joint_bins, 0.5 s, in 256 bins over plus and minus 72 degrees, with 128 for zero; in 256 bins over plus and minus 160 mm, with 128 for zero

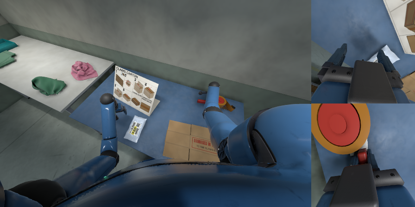R joints 37 40 43 -15 -80 79, 518 -610 16, -10 -23 -97, -92 39 0, 26. L joints -5 14 103 0 -110 4, 529 181 106, 12 0 -99, 0 -100 0, 94. Torso joints 657. Base. Head -12 56. Camera 100 -15 810, 55 -12 -83, -21 -98 0

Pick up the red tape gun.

128 125 142 128 117 125 1 128 128 128 128 128 128 255 128 128 128 128 128 128
